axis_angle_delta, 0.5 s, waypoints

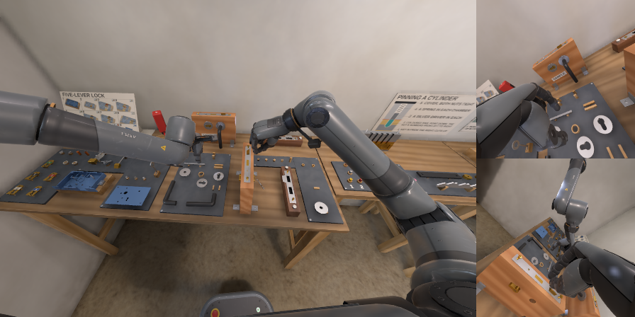R 527 -104 251, 22 14 -96, 12 98 17, 0, tips 15 41 122, 24 51 124, 6 44 68, -13 41 61. L 608 120 164, 0 0 -100, -99 -12 0, 25, tips 17 -18 123, 26 -75 125, 6 -44 74, -13 -40 67. Base. Camera 131 -6 614, 70 -5 -71, -7 -100 0

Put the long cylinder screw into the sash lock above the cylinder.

right position: 0.0 0.1 0.0; gripper: 6.4; thumb: 0.2 -5.1 0.1; index: 0.4 5.0 0.1; middle: 0.0 0.0 0.6; ring: 0.0 -0.1 0.5
left position: 0.0 0.0 0.0; gripper: 2.6; thumb: 0.0 0.0 0.0; index: 0.0 0.0 0.0; middle: 0.0 0.0 0.0; ring: 0.0 0.0 0.0
base: 0.0 0.0 0.0
